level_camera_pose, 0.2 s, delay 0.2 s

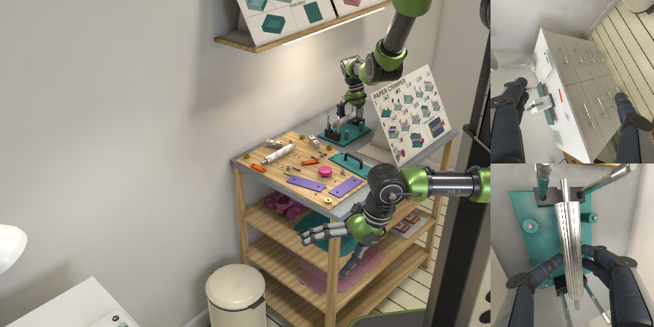R 381 916 1814, -23 94 25, -64 -34 69, 22, tips 0 -20 144, 12 20 146, -12 19 147. L 153 799 856, -76 65 -1, 65 76 1, 126, tips 0 75 145, 12 -74 147, -12 -74 147. Base. Camera 996, -3 52 85, 100 6 0
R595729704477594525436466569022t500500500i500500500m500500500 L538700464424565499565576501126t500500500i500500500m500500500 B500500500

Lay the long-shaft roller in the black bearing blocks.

R595730704475594523436466569008t500521491i500484494m500482493
